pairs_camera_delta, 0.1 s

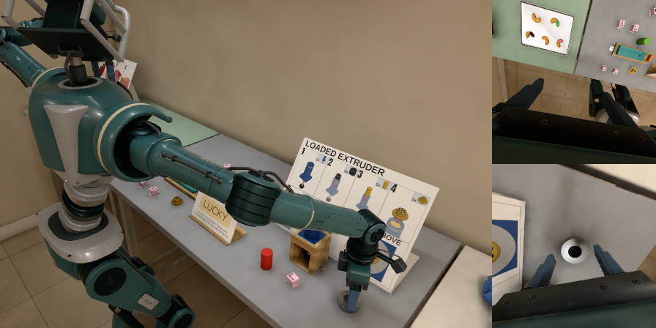R 262 319 874, -2 87 49, -27 46 -84, 73. L -521 -315 1295, -1 87 49, 71 35 -61, 110. Base. Camera 1546, 1 -87 -49

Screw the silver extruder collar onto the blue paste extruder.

R: position x=-1 y=+3 z=+1 rotation rx=+0.0 ry=+0.1 rz=-0.1 | L: position x=+0 y=+0 z=+0
